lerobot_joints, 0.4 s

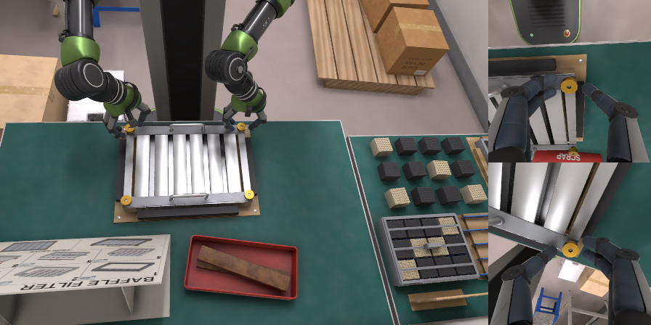R joints -3 -22 98 35 -94 60, 266 -148 59, 2 0 -100, 48 -88 1, 38, tips 0 -28 146, 12 27 147, -12 27 147. L joints -37 -23 99 -34 -96 -58, 262 161 59, 1 -2 -100, 13 99 -2, 38, tips 0 28 145, 12 -27 147, -12 -27 146. Torso joints 829. Base. Camera 787 3 877, -44 16 -88, 9 99 14
{"right_j1.pos": -2.9, "right_j2.pos": -22.3, "right_j3.pos": 98.1, "right_j4.pos": 35.4, "right_j5.pos": -93.8, "right_j6.pos": 60.5, "right_grip.pos": 30, "right_thumb_x.pos": 0.0, "right_thumb_y.pos": -27.7, "right_thumb_z.pos": 145.5, "right_index_x.pos": 11.5, "right_index_y.pos": 27.4, "right_index_z.pos": 146.6, "right_middle_x.pos": -11.5, "right_middle_y.pos": 27.0, "right_middle_z.pos": 146.9, "left_j1.pos": -36.5, "left_j2.pos": -22.8, "left_j3.pos": 98.5, "left_j4.pos": -33.9, "left_j5.pos": -95.6, "left_j6.pos": -58.1, "left_grip.pos": 30, "left_thumb_x.pos": 0.0, "left_thumb_y.pos": 28.0, "left_thumb_z.pos": 145.4, "left_index_x.pos": 11.5, "left_index_y.pos": -27.0, "left_index_z.pos": 146.9, "left_middle_x.pos": -11.5, "left_middle_y.pos": -27.5, "left_middle_z.pos": 146.3, "t1.pos": 828.8, "forward.pos": 0.0, "left.pos": 0.0, "turn_left.pos": 0.0}

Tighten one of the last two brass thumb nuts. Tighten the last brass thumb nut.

{"right_j1.pos": -14.8, "right_j2.pos": -16.7, "right_j3.pos": 94.5, "right_j4.pos": 11.9, "right_j5.pos": -113.8, "right_j6.pos": 17.6, "right_grip.pos": 30, "right_thumb_x.pos": 0.0, "right_thumb_y.pos": -27.4, "right_thumb_z.pos": 145.1, "right_index_x.pos": 11.5, "right_index_y.pos": 27.2, "right_index_z.pos": 146.6, "right_middle_x.pos": -11.5, "right_middle_y.pos": 27.6, "right_middle_z.pos": 146.8, "left_j1.pos": -23.7, "left_j2.pos": -17.9, "left_j3.pos": 95.4, "left_j4.pos": -9.9, "left_j5.pos": -113.6, "left_j6.pos": -15.3, "left_grip.pos": 30, "left_thumb_x.pos": 0.0, "left_thumb_y.pos": 28.1, "left_thumb_z.pos": 145.4, "left_index_x.pos": 11.5, "left_index_y.pos": -27.1, "left_index_z.pos": 146.9, "left_middle_x.pos": -11.5, "left_middle_y.pos": -27.1, "left_middle_z.pos": 146.3, "t1.pos": 828.9, "forward.pos": -0.1, "left.pos": 0.1, "turn_left.pos": 0.0}
